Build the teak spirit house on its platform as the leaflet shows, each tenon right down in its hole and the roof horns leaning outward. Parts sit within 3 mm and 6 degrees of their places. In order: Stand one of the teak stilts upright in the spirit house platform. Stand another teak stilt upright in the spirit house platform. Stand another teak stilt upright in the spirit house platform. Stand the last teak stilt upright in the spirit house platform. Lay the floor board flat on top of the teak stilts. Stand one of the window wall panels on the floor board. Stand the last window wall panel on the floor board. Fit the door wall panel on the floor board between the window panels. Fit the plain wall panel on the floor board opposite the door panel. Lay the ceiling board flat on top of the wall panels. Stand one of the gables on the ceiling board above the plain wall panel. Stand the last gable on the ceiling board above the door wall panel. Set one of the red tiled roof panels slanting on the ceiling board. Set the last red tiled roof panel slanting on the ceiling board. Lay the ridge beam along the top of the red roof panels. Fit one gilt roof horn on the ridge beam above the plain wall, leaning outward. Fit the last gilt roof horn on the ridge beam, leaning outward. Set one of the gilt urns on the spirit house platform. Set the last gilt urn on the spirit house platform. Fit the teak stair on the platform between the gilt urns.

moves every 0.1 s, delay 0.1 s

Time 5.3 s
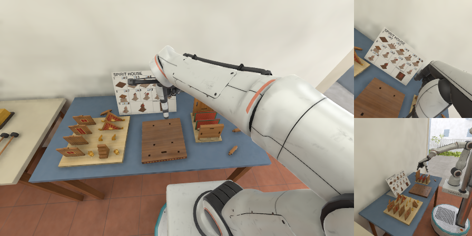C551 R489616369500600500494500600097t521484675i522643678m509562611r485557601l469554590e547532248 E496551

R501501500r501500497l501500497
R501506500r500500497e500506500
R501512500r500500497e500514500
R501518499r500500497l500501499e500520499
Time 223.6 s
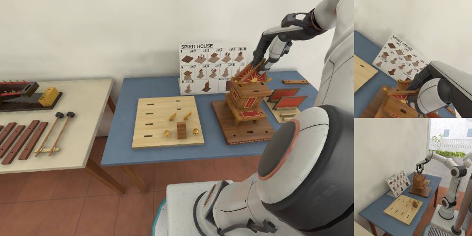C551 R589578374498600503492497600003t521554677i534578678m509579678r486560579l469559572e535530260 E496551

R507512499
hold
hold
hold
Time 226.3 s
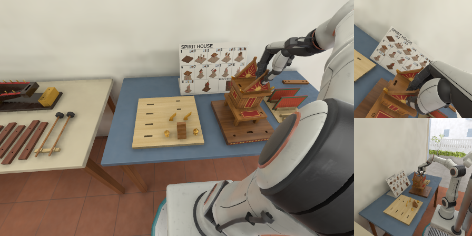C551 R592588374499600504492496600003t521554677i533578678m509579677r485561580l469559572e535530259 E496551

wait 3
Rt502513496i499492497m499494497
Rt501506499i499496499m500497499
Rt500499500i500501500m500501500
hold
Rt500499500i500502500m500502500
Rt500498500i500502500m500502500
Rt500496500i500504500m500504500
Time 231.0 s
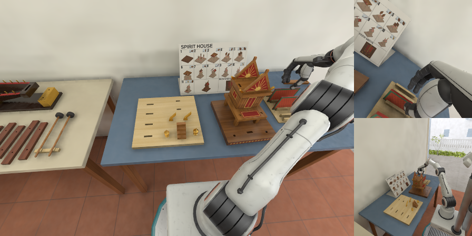C551 R659622410500600500494500600036t521538676i534595678m509595678r486557594l469555584e588562308 E496551

hold
R499497499
hold
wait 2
R500507498500499500500t500503500i500496500m500496500
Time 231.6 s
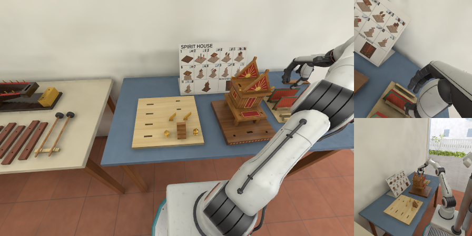C551 R659622410500600500494500600036t521538676i534595678m509595678r486557594l469555584e588562308 E496551

R501515497500499501500t500504500
R502522497m500496500
R500522498t501503500i500498500m500499500
R499520499t500500501i500499500
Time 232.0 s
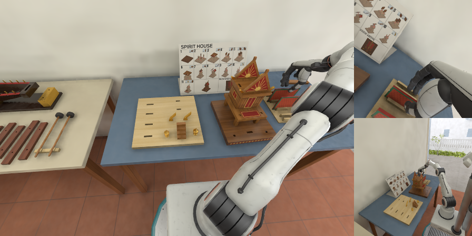C551 R659630409499600500493500600028t521542676i534591678m509591678r486557594l469555584e589563309 E496551

R499513499t500502500i500498500m500498500
R499506499t500501500i500501500m500499500
R499501499t500501500i500501500
Rm500501500
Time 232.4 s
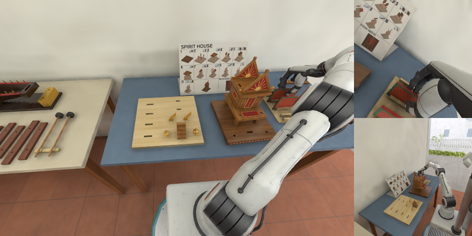C551 R659634409499600500493500600027t521543677i534591678m509590678r486557594l469555584e589563309 E496551

Rt500499500
Rt500503500i500496500m500497500
Rt500505500i500494500m500495500
Ri500494500m500495500
Rt500505500i500494500m500495500
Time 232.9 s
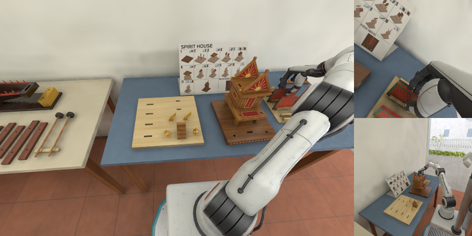C551 R659634409499600500493500600017t521547677i534585678m509585678r486557594l469555584e589563309 E496551

Rt500504500i500494500m500495500
Rt500504500i500494500m500495500
Rt500504500i500494500m500495500
Rt500505500i500493500m500495500
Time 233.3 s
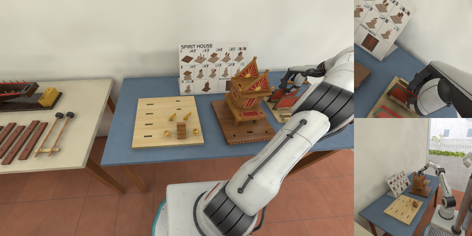C551 R659634409499600500493500600007t522551677i534579679m509580678r486557594l469555584e589563309 E496551

Rt500502500i500498499m500495500
Ri499496499m500499500
Rt500508497i499495498m499498498r500500499l501500499
Rt501514495i498492497m499496497r500500496l501501496
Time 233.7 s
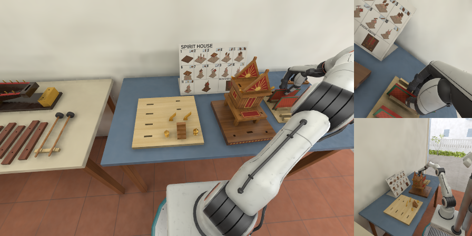C551 R659634409499600500493500600004t521552677i534577679m509577678r486557593l469555584e589563309 E496551

Rt501517495i498491497m499494497
Ri498491497r500500496l501501496
Rr500500496l501501497
Rr500501496l501501497
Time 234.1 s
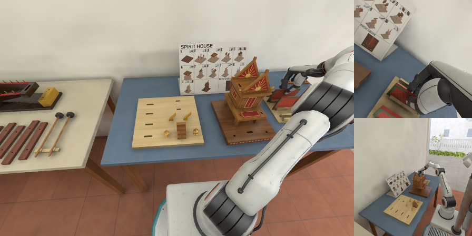C551 R659634409499600500493500600002t521553677i534576679m508577678r486557587l470557579e589563309 E496551

Rr500501496l500501497
R499498499
R499494499r500501496l500501497
R499488499
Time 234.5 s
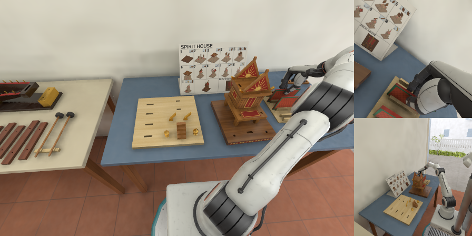C551 R659634409499600500493500600002t521553677i534577679m508577678r486558584l469558576e589563309 E496551

R499482499i497490496r500501497l500501497
R499480499r499501497
R499481499
R499485499t502515495i498491497r499502499
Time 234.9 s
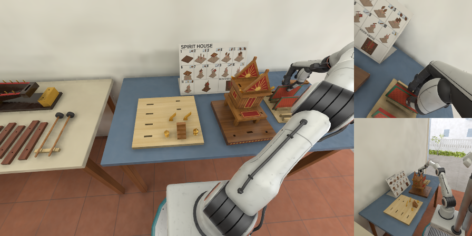C551 R659626409499600500493500600002t521553677i534576678m508577678r486559580l469559573e589562308 E496551

R499491499
R499496499
hold
hold
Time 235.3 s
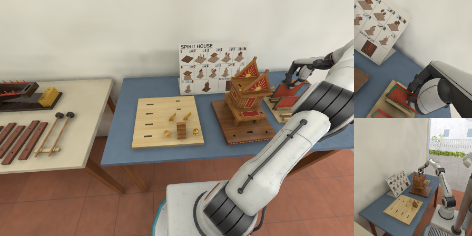C551 R659624409499600500493500600002t521553677i534576679m508577678r485560580l469559573e589562308 E496551

R497486499500501500500
R494471498500503500500
R487456496500505500500
R480450493499507501500
R473446491498509503500
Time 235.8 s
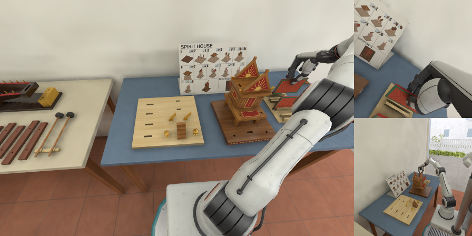C551 R655611408499600500499500600002t521553677i534576679m508577678r485560580l469559573e584556306 E496551

R468445490497510505500
R465449490496511505500
R462450490496512505500
R461453489496513506500
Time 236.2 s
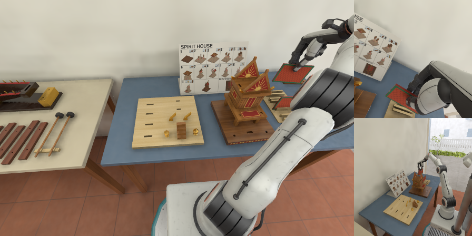C551 R641589404492600497515504599002t521553677i534576679m508577678r485560580l469559573e574547301 E496551

R461455488496513506500
R462456488496514506500
R461455488496515506500
R460455488497516506500
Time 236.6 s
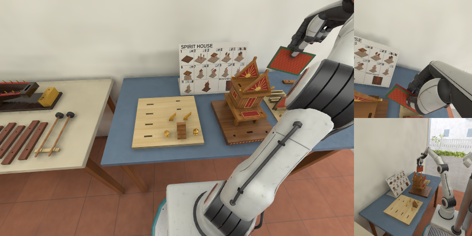C551 R625569400482598496535511593002t521553677i534576679m508577678r485560580l469559573e565541297 E496551

R461457488498516506500
R461457487499517506500
R461457487500517505500
R459457486501517505500
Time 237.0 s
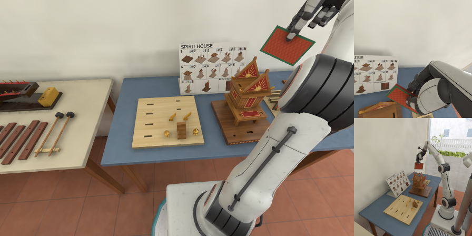C551 R608551395473596501557515581002t521553677i534576679m508578678r485560580l469559573e557537292 E496551

R456461485501517506500
R452475485498516508500
R453495486494516510500
R468525491488517512500
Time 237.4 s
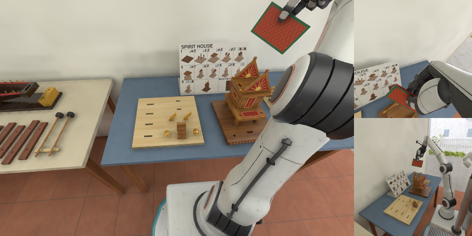C551 R585538389464593509575524561002t521553677i534576679m508578678r485560580l469559573e549533285 E496551

R486548496484518512500
R498562501481519512500
R502563501480519510500
R504560501481517507500
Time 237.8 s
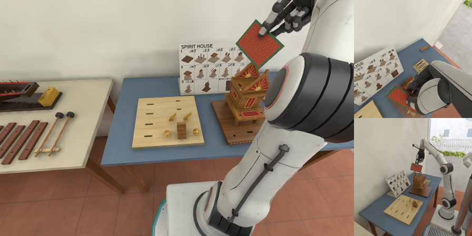C551 R581557388451587502582546534002t521553677i534576679m508578678r485560580l469559573e549534288 E496551

R504552501484514505500
R505540501488509503500
R506530501491506502500
R504515500
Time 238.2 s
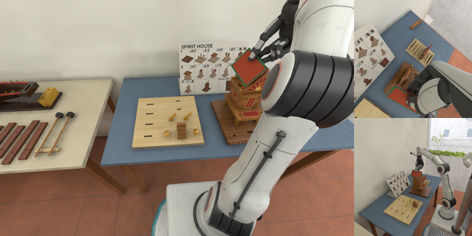C551 R583579388444582494582557506002t521553677i534576679m508578678r485560580l469559573e552537295 E496551

hold
hold
hold
R500500499
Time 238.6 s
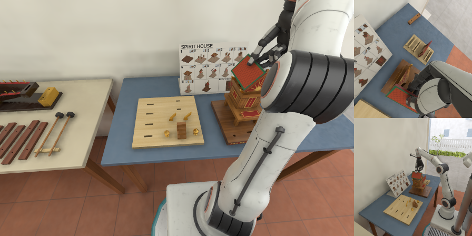C551 R584580389444582493582557505002t521553677i534576679m508578678r485560580l469559573e552537296 E496551

R501502498
R502503498500501500500
R502503499t503515495m500493497r500501499
R502503499
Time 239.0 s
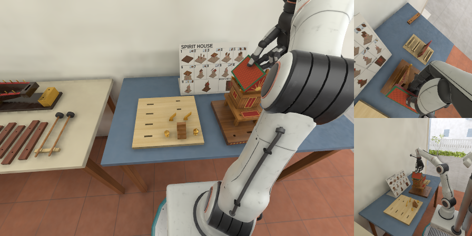C551 R584581388444582494582557504002t521553677i534576679m509578678r485561580l469559573e552537295 E496551

R503503499
R504503499
R503503499
R502504499
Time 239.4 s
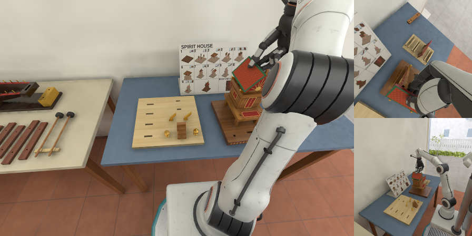C551 R586583388444582493582557504002t521553677i534576679m509578678r486561580l469559573e553537295 E496551

R501504499
R501504499
hold
R500499499
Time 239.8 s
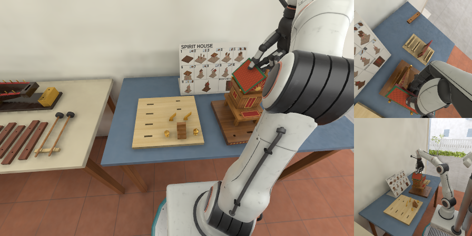C551 R586585388444582494582557504002t521553677i534575679m509577678r486561580l469559573e553537295 E496551

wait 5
Rt503514496i498492497
Rt501506499i499496499m500497499
Rt500499500i500501500m500501500
Ri500501500
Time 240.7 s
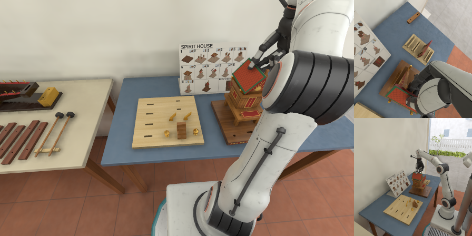C551 R586584388444582494582557504006t521551677i534578679m509579678r486561580l469559573e553537295 E496551

Rt500499500i500502500m500502500
Rt500498500i500502500m500502500
Rt500496500i500504500m500504500
Rt500492499i500510499m500508499r500497504l501497504
Rt500495500i500510500m500507500r500497509l501496505
Ri500506500r500497509l501498507
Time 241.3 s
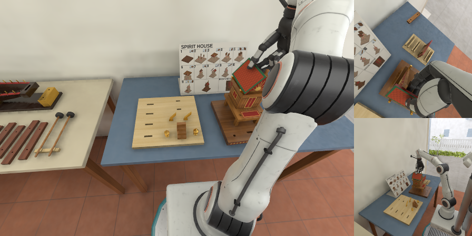C551 R586584388444582494582557504018t521546677i534584678m509585678r486559582l469557575e553537295 E496551

Rt501500500i500501500r500499503l501499504
Rr500500503l501500503
Rr500500503l501500502
Rl500500503
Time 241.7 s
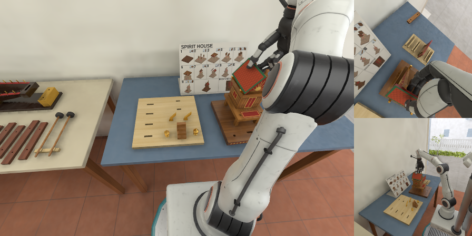C551 R586584388444582494582557504022t521545677i534588678m509588678r486557589l470555581e553537295 E496551

Rr500500503
Rr500500503l500500503
R503494500r500500502
R509486500501500500500
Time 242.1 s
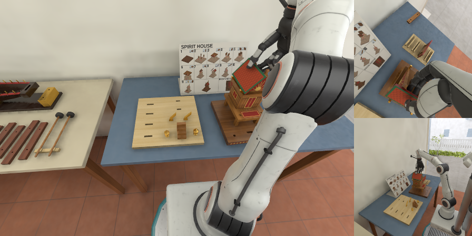C551 R586584388444582493582557504022t522545677i534588678m509588678r486557593l469555584e553537296 E496551

R515478500502501499500
R517475500502501499500
R519487499504501499500
R520503497507502498500
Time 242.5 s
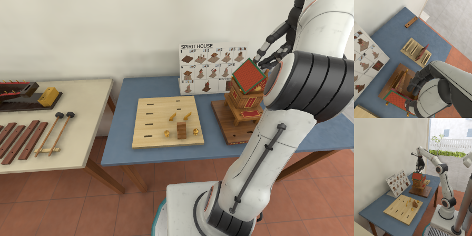C551 R594576389445584497583555505022t522545677i534588678m509588678r486557594l469555585e556539298 E496551

R519513494510503497500
R519516494512504496500
R519519494514504496500
R520521494514505495500
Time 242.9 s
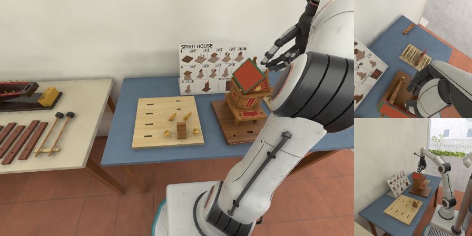C551 R603583388449585513586550511022t522545677i534588678m509588678r486557594l469555585e553534286 E496551

R519521493512505495500
R515517494509504496500
R509511497506503497500
hold
